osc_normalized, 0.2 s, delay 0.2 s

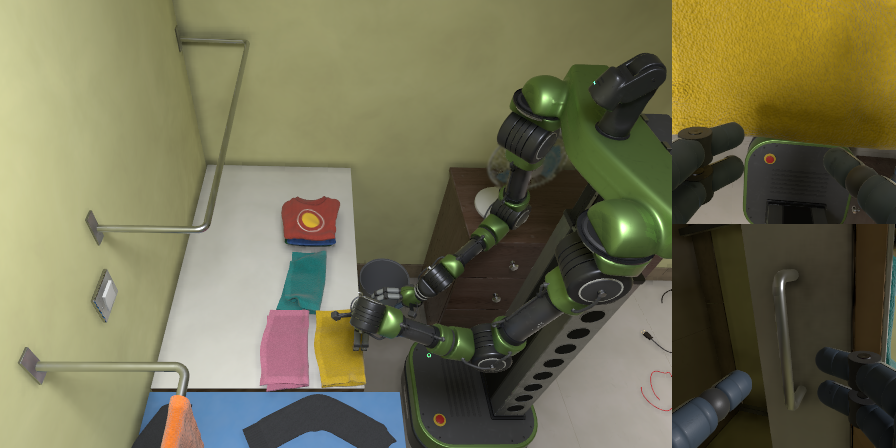R 426 -88 721, 92 0 -39, 39 0 92, 40, tips 0 -29 146, 12 28 146, -12 28 146. L 513 109 859, 0 0 -100, 0 -100 0, 50, tips 0 34 145, 12 -33 147, -12 -33 146. Base. Camera 649 792 2075, -5 -68 -73, -100 2 5

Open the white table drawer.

[0.031, -0.001, -0.013, 0.002, 0.015, -0.001, 0.35, 0.000, 0.000, 0.000, 0.000, 0.000, 0.000, 0.000, 0.000, 0.000, 0.000, 0.000, 0.000, 0.000, 0.000, 0.000, 0.21, 0.000, 0.000, 0.000, 0.000, 0.000, 0.000, 0.000, 0.000, 0.000, 0.000, 0.000, 0.000]
